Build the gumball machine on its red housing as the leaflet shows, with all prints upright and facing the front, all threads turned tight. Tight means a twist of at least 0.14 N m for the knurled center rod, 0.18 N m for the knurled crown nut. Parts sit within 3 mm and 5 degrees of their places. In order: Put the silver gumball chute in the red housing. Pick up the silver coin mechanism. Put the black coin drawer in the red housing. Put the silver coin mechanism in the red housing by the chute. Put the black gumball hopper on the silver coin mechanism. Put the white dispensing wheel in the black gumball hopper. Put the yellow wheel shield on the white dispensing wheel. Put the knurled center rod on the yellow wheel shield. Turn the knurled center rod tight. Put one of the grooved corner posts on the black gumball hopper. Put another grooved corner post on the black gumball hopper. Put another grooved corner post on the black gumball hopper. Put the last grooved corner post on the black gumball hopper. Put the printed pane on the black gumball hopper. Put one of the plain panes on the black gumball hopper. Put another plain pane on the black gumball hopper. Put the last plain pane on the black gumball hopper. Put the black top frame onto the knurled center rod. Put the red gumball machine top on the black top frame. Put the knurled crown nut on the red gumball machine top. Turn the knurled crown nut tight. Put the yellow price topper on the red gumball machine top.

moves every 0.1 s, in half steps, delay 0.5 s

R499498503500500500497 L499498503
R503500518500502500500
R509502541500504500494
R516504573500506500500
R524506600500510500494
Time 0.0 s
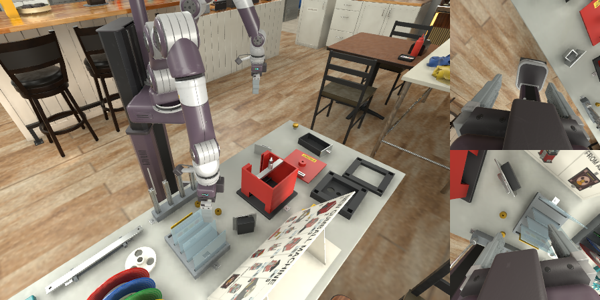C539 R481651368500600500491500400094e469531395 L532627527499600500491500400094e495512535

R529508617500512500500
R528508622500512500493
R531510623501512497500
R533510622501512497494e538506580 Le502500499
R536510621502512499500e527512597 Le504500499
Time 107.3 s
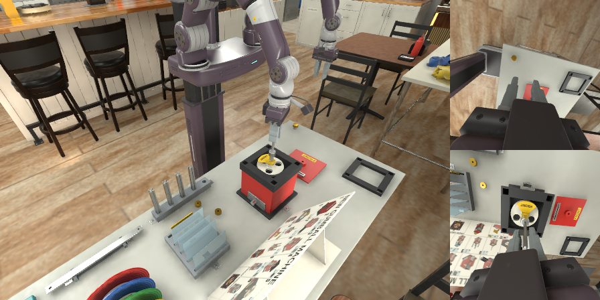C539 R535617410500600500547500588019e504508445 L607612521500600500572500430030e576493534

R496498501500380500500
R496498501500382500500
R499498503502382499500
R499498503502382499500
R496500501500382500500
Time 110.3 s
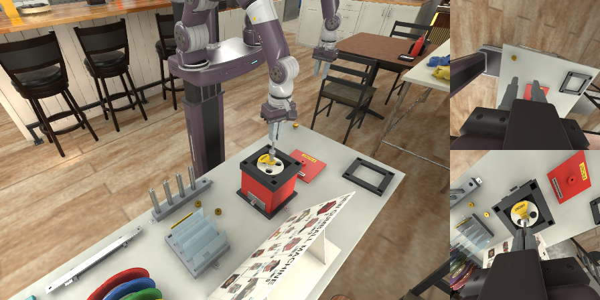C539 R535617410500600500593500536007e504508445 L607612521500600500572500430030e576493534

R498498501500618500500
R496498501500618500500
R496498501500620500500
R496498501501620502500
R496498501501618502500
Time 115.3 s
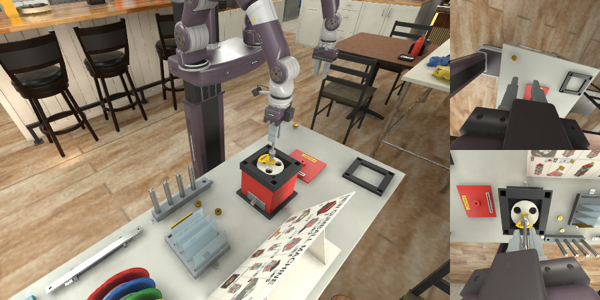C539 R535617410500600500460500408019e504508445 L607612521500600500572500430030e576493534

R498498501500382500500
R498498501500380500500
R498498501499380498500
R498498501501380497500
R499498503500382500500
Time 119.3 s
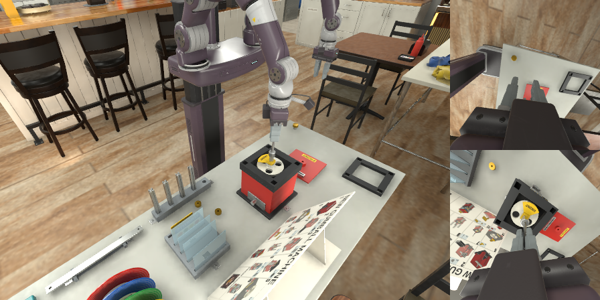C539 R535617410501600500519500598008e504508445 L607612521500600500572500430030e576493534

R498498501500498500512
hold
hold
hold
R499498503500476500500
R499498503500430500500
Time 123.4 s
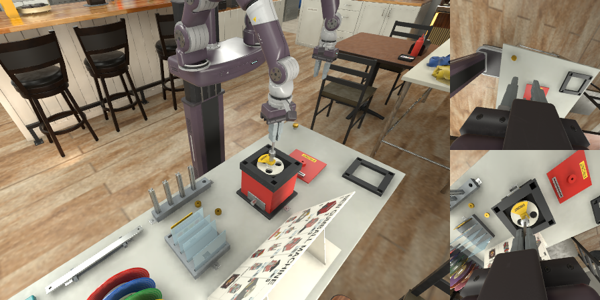C539 R535617410500600500595500532008e504508445 L607612521500600500572500430030e576493534

R498498501500610500500
R496498501500610500500
R496498501500612500500
R498498501501612502500
R498498501501612502500
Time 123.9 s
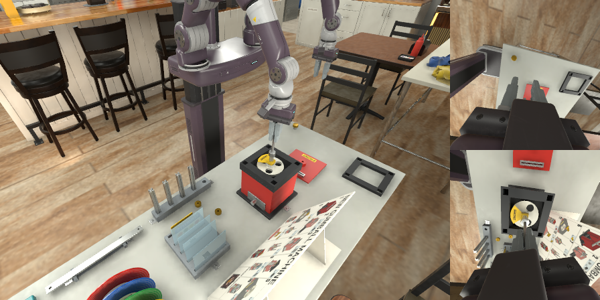C539 R535617410500600500574500433008e504508445 L607612521500600500572500430030e576493534

R498498501500610500500
R498498501500610500500
R498498501500612500500
R499498503500612500500
R497498503500612500500
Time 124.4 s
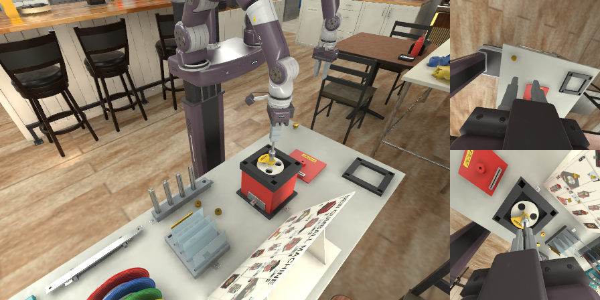C539 R535617410500600500483500401008e504508445 L607612521500600500572500430030e576493534

R497500503500612500500
R499500503500612500500
R498500501501612502500
R498500501500588500500
R497500499500546500500
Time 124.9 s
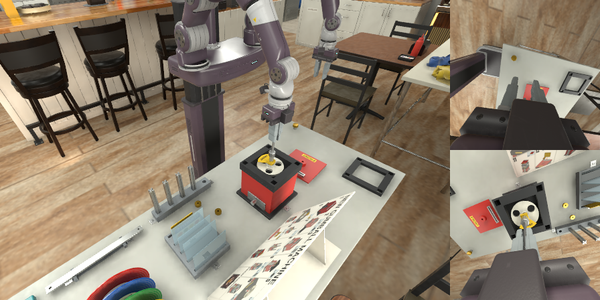C539 R535617410500600500412500452008e504508445 L607612521500600500572500430030e576493534

hold
hold
R498500501500500500513
hold
R498498501
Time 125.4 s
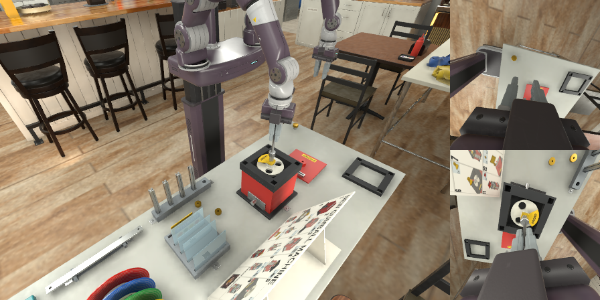C539 R535617410501600501412500547008e504508445 L607612521500600500572500430030e576493534

hold
R496498501498498501504
R496502500488494507500
R496504500477488513504
R497504499471486515500
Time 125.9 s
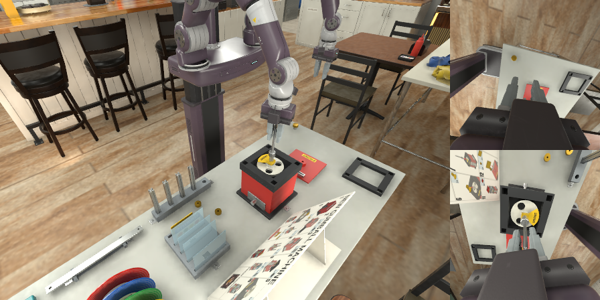C539 R535618410500600501413500549020e504508445 L607612521500600500572500430030e576493534

R497504499469486514505
R497504497468484512500
R497504497466484513504
R497502497466484513500
R499502498466486511505
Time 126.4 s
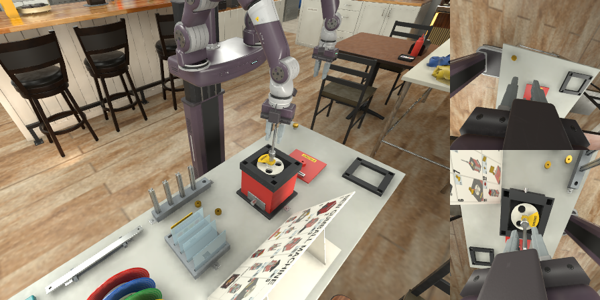C539 R535618410496600493411500545028e506508447 L606612521500600500572500430030e576493534

R499502498467486508500
R499502498467484508504
R499500496467484508500
R501498497470488507500
R500498500482492503500
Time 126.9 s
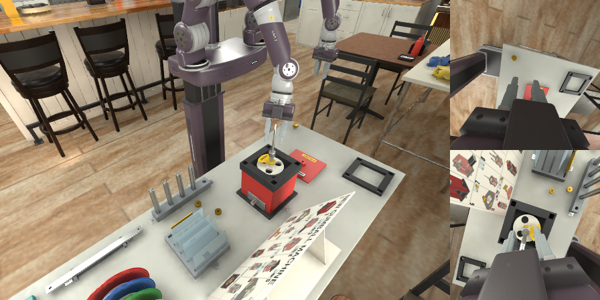C539 R534620409487591461405499531043e510511457 L607612521500600500572500430030e576493534

hold
hold
hold
hold
hold
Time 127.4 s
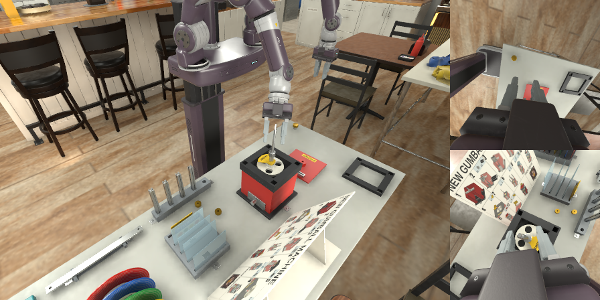C539 R535620408487576437402500519046e511517463 L607612521500600500572500430030e576493534

hold
R498520501
R497540499
R496550500
R496552501
R496550501
R496544501
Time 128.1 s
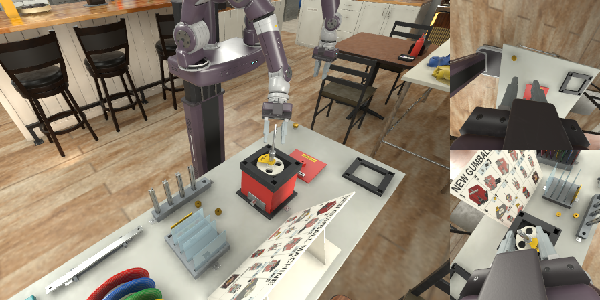C539 R535621408488576436402500518046e511517463 L607612521500600500572500430030e576493534

R496526501
Re493514503 Le504500499
hold
R498496501500500500460
R498498501500500500460
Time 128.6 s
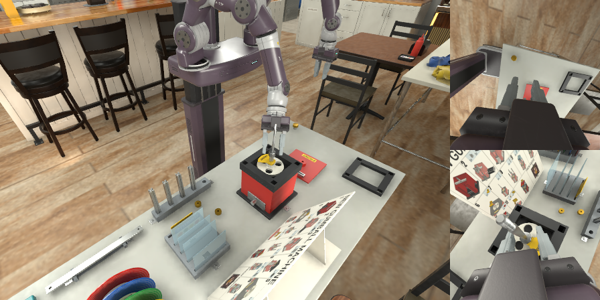C539 R535634408487576436402500519046e514528461 L607612521500600500572500430030e576493534

R498500501500500500465
hold
R498500501500502500500
R496500501500512500500
R496500501500526500500
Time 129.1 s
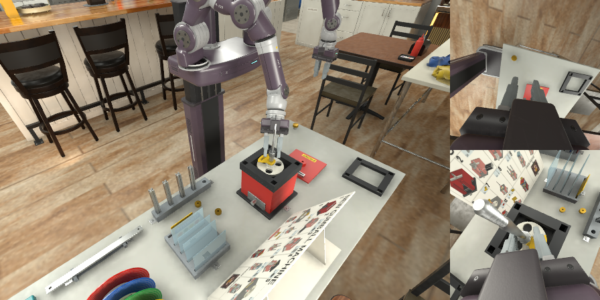C539 R535636408488576436402500519024e514531462 L607612521500600500572500430030e577493534

R496500501500532500500
R496500501500534500500
R496500501500534500500
R496500501499534498500
R496500501497534499500
R496500501500536500500
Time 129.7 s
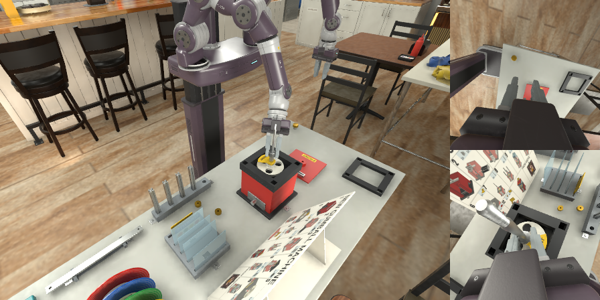C539 R534636408482576437404500527024e516532461 L607612521500600500572500430030e577493534

R496500501500534500500
R496500501499532498500e525506480 Le504500499
R496500501499520498500
hold
R498500501
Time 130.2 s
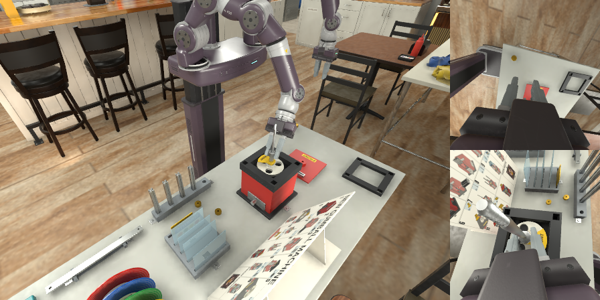C539 R534636408464575445416500554024e521535459 L607612521500600500572500430030e577493534

hold
R498500501500504500516
hold
hold
hold
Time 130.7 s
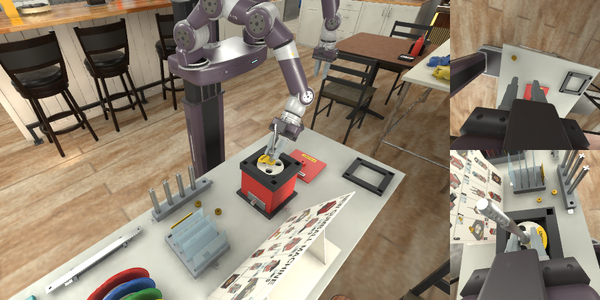C539 R534636408454575453428500570024e525537456 L607612521500600500572500430030e577492534

R496494501499500498503
R496472501e505470496 Le494504502
R498450501500502500500e505450496
R498434501502502499500e497438497 Le498502501
R500430500505502496500e487434499 Le496502501
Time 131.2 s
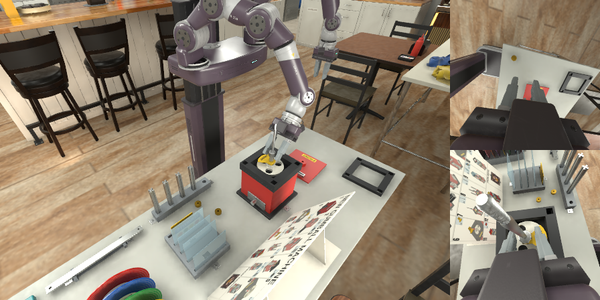C539 R534636408453575454429499571040e525537456 L607612521500600500572500430030e577492534

R496438501511502489500e473434497
R498442501519502482500
R498454501522500479500
R498462501523500476500
R498466501523502476500
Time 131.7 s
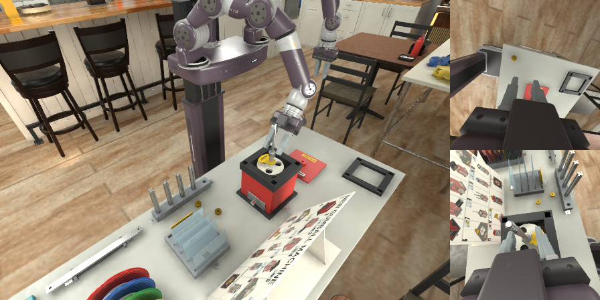C539 R534626409454576455430500571043e524525456 L607612521500600500572500430030e576493534

R499466503525502476500
R501464504526500478500
R501462504525500476497
R501464502523500476500
R499464503523500476500
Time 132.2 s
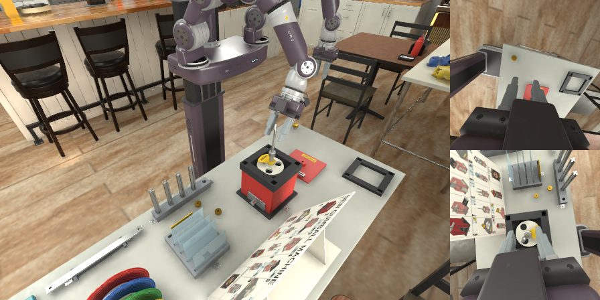C539 R534613409469590469430500571043e514509454 L607612521500600500572500430030e577493534

R501466504523500476500
R501470504520500480500
R501480502513500489500
R498492501505500496500
hold
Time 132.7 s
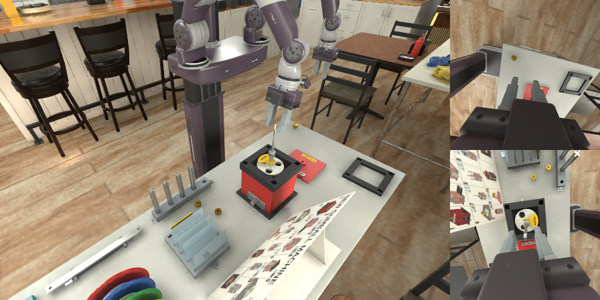C539 R534605409486598487430500572040e506501452 L607612521500600500572500430030e577493534

hold
R498498501
hold
hold
hold
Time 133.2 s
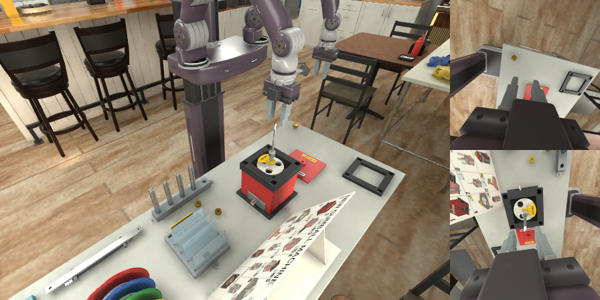C539 R535599410500600500430500571040e500498450 L607612521500600500572500430030e577493534

R490476502
R475460503
R442484505
R409528508500502500500
R393554506
R393562504500502500500
R393566506501502502500
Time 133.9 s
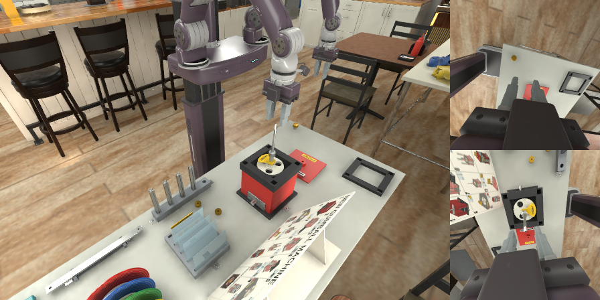C539 R534597409500600500430500571040e498495451 L607612521500600500572500430030e577493534

R394566507501502502500
R394566507
R391566506498502501500
R391566506
R391566506499502503500
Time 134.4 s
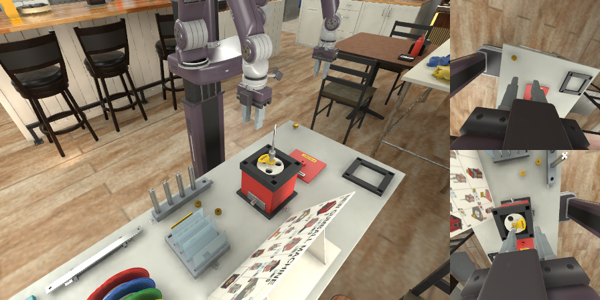C539 R510606411501600500431501573040e488495448 L606612521500600500572500430030e577493534

R394566507499502503500
R398566508
R412562505498502501500
R431556504
R456552503
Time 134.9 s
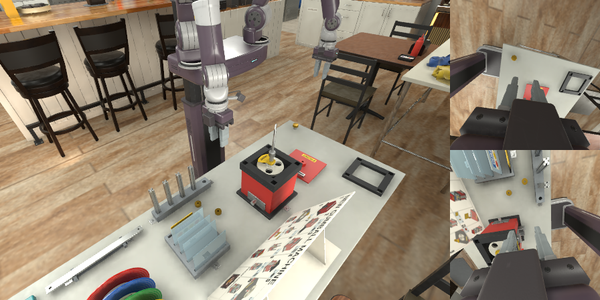C539 R483624412501600500432500574040e475504438 L606612521500600500572500430030e577493534

R479544501499500503500
R493526503
hold
hold
hold
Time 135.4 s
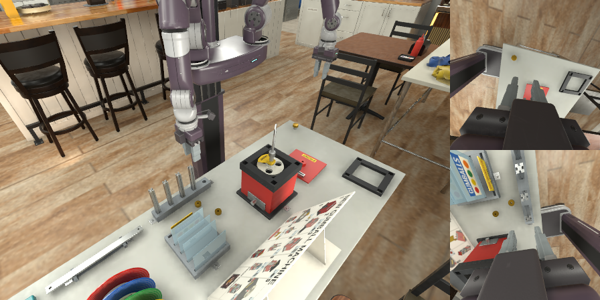C539 R461640413501600500434500575040e462516430 L606612521500600500572500430030e577493534

hold
hold
hold
hold
hold
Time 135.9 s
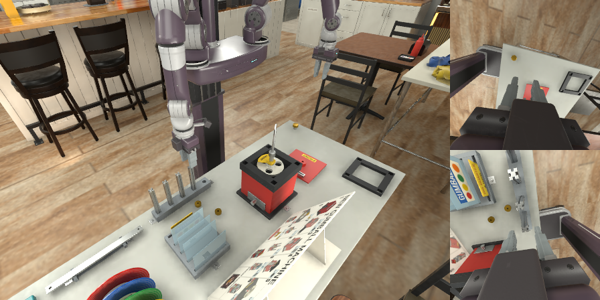C539 R460645414500600500434500575040e461519428 L606612521500600500572500430030e577493534

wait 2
R501516502500502500500
R501532502
R501538502499502498500
R500532500
R499530503
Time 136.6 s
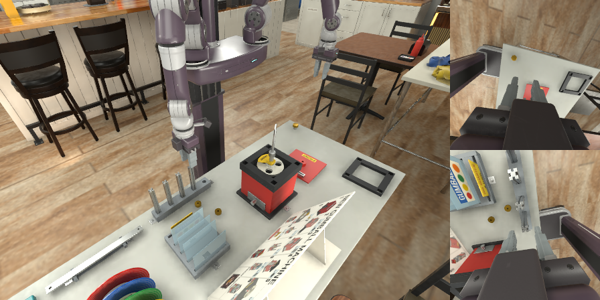C539 R460645413500600500434500575040e461519428 L606612521500600500572500430030e577493534

R499526503
R498514501
R501504502
hold
R499498503500500500460
